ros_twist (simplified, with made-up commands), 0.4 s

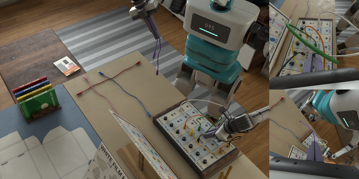R 356 -164 434, -9 50 -86, -37 78 50, 2. L 458 230 79, -2 -51 -86, -100 5 0, 11. Base. Camera 1320 452 1325, -53 -41 -75, -62 79 0

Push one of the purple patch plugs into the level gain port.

right_twist: {linear: {x: 0.000, y: 0.000, z: 0.000}, angular: {x: 0.00, y: 0.00, z: 0.00}}
right_gripper: {position: 0.000}
left_twist: {linear: {x: 0.000, y: 0.000, z: 0.000}, angular: {x: 0.00, y: 0.00, z: 0.00}}
left_gripper: {position: 0.000}
cmd_vel: {linear: {x: 0.000, y: 0.000}, angular: {z: 0.000}}
